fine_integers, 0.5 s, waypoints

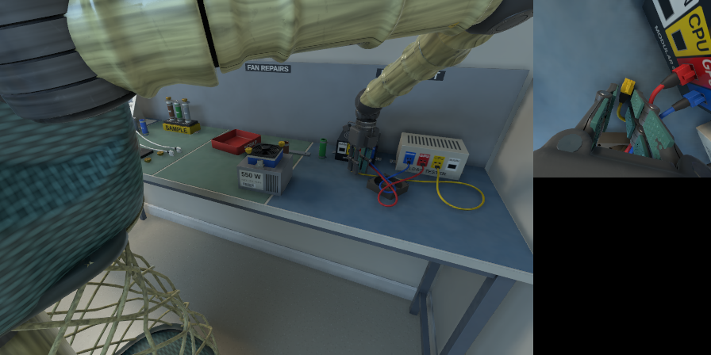R 811 -306 881, -1 0 -100, 82 -57 -1, 25. Base. Camera -29 -564 1318, 67 54 -50, 62 -78 -2
81072,-30595,88142,-27769,-14611,85,2457,0,0,0

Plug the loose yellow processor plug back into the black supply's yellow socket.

81199,-30603,86915,-27693,-14851,38,2492,21,0,10
